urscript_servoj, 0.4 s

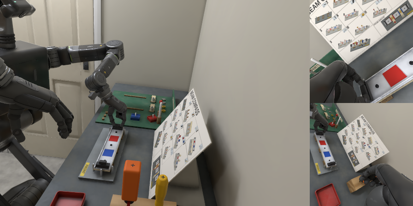R joints 107 57 -68 72 107 -92 -29, 518 -352 311, 0 0 -100, 64 77 0, 64, tips 14 7 124, 21 86 126, 4 87 126, -13 87 122, -27 89 109. L joints 106 34 -109 119 55 -81 106, 472 113 65, 2 -1 -100, -97 -25 -2, 10, tips 14 -30 124, 15 -65 125, 7 -45 63, -10 -43 56, -22 -42 51. Torso joints 266. Base. Camera 846 -651 593, -23 87 -43, 94 31 11
servoj([1.8756, 0.9935, -1.1888, 1.2524, 1.8671, -1.6111, -0.4976]) # right
rq_move(84) # right
set_thumb([0.014, 0.007, 0.124]) # right
set_index([0.021, 0.086, 0.126]) # right
set_middle([0.004, 0.087, 0.126]) # right
set_ring([-0.013, 0.087, 0.122]) # right
set_little([-0.027, 0.089, 0.109]) # right
servoj([1.8470, 0.5976, -1.9050, 2.0731, 0.9564, -1.4179, 1.8457]) # left
rq_move(229) # left
set_thumb([0.014, -0.030, 0.124]) # left
set_index([0.015, -0.065, 0.125]) # left
set_middle([0.007, -0.045, 0.063]) # left
set_ring([-0.010, -0.043, 0.056]) # left
set_little([-0.022, -0.042, 0.051]) # left
set_torso([0.266])
set_base([0.000, 0.000, 0.0000])

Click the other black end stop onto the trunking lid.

servoj([1.8779, 0.9949, -1.1878, 1.2559, 1.8675, -1.6123, -0.4948]) # right
rq_move(85) # right
set_thumb([0.015, 0.007, 0.124]) # right
set_middle([0.004, 0.087, 0.125]) # right
set_ring([-0.013, 0.087, 0.121]) # right
servoj([1.8554, 0.5971, -1.8994, 2.0809, 0.9660, -1.4325, 1.8425]) # left
rq_move(255) # left
set_thumb([0.016, -0.048, 0.119]) # left
set_index([0.018, -0.047, 0.120]) # left
set_middle([0.006, -0.045, 0.063]) # left
set_ring([-0.010, -0.044, 0.056]) # left
set_base([0.000, 0.000, -0.0001])
